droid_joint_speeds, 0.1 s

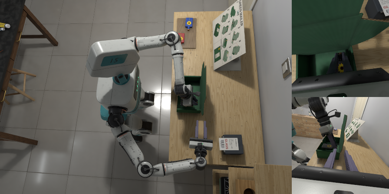R joints 80 56 -85 71 -23 73 91, 540 -192 169, 4 94 -34, 100 -4 0, 33. L joints 105 6 -107 93 -100 73 89, 512 -33 83, 41 0 -91, -1 -100 -1, 16. Torso joints 294. Base. Camera 391 -502 1606, -13 30 -94, 99 8 -11

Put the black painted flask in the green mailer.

[0.00, -0.01, 0.00, -0.01, 0.00, 0.00, 0.00, 0.74, -0.27, -0.05, -0.19, -0.14, -0.26, -0.20, 0.05, 1.00, 0.000, 0.000, 0.000, 0.00]
